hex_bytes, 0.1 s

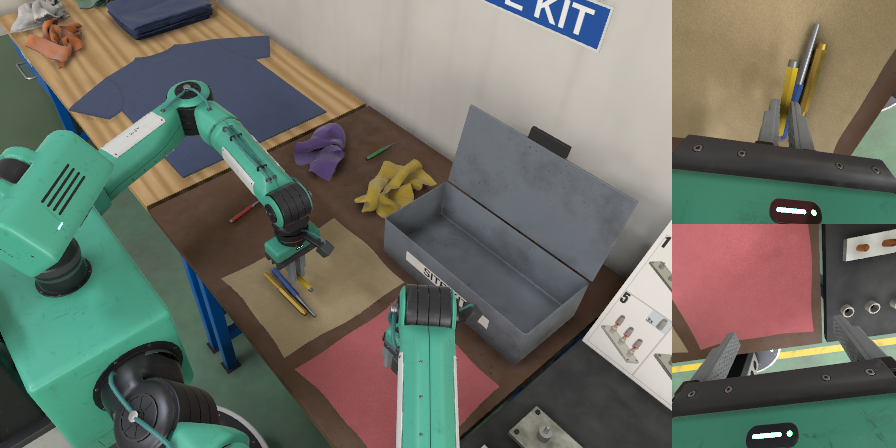R 113 857 463, 0 100 0, 62 0 -78, 110. L -106 955 786, 0 100 1, -76 0 -65, 11. Base. Camera 1012, -1 71 70, 100 2 0

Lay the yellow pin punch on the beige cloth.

80080080080080080000082A8008627FC7F8819F37800800800
